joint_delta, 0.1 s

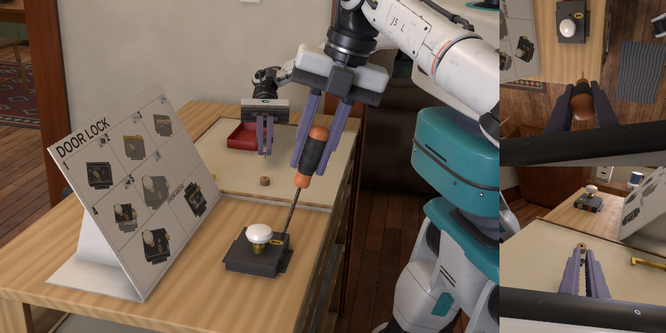R joints 2 78 -27 70 -27 82 -117, 369 -404 69, 19 89 -41, 98 -21 0, 9. L joints 100 41 -76 117 94 -98 150, 425 131 266, 23 -7 -97, -93 29 -24, 29. Torso joints 383. Base. Camera 673 896 610, -18 -90 -40, -98 19 2

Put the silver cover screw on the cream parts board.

R514509468531514468500491 L501500501500501499500473 B500500500
